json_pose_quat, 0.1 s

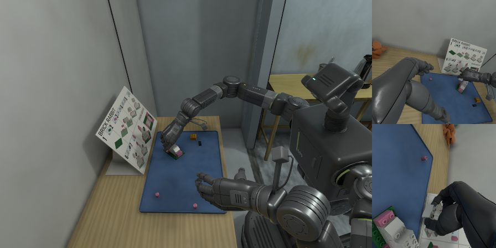R 671 -199 105, 46 -24 -85, 46 89 0, 15, tips 16 26 124, 17 66 126, 6 45 63, -10 42 56, -22 42 51. L 500 167 336, 0 -84 -54, -100 -3 4, 96, tips 15 12 123, 21 -106 124, 4 -106 125, -13 -107 122, -28 -104 102. Camera 597 504 789, -3 -78 -62, -99 8 -6
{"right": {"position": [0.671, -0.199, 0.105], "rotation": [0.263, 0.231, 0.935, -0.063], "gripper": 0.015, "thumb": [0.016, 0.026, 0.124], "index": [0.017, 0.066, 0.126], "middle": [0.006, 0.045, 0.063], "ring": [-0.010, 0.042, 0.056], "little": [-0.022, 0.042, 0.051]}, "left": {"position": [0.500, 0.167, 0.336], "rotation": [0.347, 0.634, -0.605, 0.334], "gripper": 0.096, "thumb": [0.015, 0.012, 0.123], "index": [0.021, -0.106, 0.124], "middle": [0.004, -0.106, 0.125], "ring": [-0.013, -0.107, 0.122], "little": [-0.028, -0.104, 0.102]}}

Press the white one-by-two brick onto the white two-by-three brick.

{"right": {"position": [0.660, -0.225, 0.111], "rotation": [0.253, 0.314, 0.911, -0.084], "gripper": 0.000, "thumb": [0.018, 0.048, 0.118], "index": [0.018, 0.046, 0.118], "ring": [-0.010, 0.044, 0.055], "little": [-0.021, 0.042, 0.051]}, "left": {"position": [0.500, 0.166, 0.336], "rotation": [0.347, 0.634, -0.606, 0.334]}}
